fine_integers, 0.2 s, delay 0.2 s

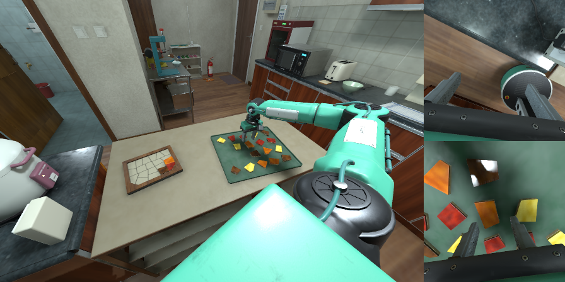R 485 -604 880, 0 0 -100, 30 95 0, 53. L 498 463 1057, 0 0 -100, 0 -100 0, 110. Base. Head -37 42. Camera 120 -52 1429, 59 -45 -67, -61 -79 0
48516,-60360,88006,4710,31032,-53,5345,49776,46332,105746,31406,24,-13,11000,0,0,0,-6545,7360

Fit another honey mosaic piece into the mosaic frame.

48111,-61621,86620,3308,31250,-89,5345,49790,46342,105731,31404,23,-4,11000,-3,-7,0,-6538,7361
